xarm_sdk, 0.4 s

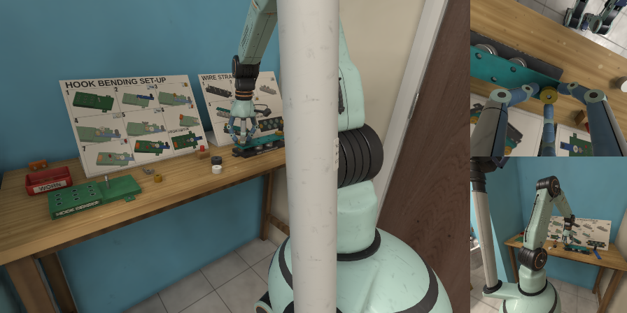R 357 -220 59, 1 -1 -100, 33 94 -1, 36, tips 0 -26 147, 22 13 146, -22 13 147. Base. Camera -162 439 364, 59 -70 -41, -76 -65 2
arm.set_servo_cartesian([356.9, -220.3, 58.8, -179.6, 0.7, 160.8])
arm.set_gripper_position(215)
arm.move_thumb(0.0, -26.4, 147.0)
arm.move_index(22.2, 12.6, 146.2)
arm.move_middle(-22.4, 12.9, 146.9)
base.move(0.0, 0.0, 0.0)

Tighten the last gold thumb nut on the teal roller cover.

arm.set_servo_cartesian([356.9, -220.4, 58.9, -179.2, 0.3, 214.0])
arm.set_gripper_position(219)
arm.move_index(22.0, 12.4, 145.9)
arm.move_middle(-22.4, 12.8, 146.9)
